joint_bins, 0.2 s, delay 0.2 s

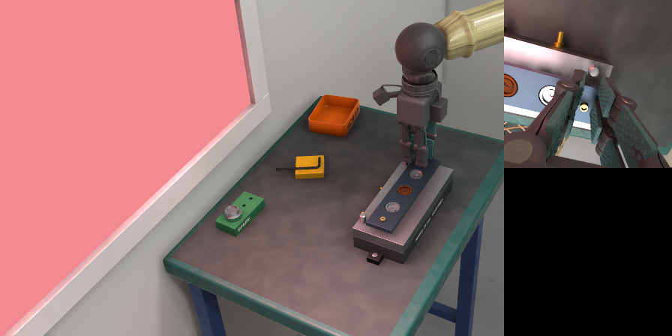R joints 117 35 74 101 111 86 -128, 733 -88 888, 0 0 -100, 17 -99 0, 18. Torso joints 402. Camera 120 808 1746, 61 -48 -62, -69 -71 -13

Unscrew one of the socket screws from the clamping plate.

136 128 118 129 133 122 206 41 128
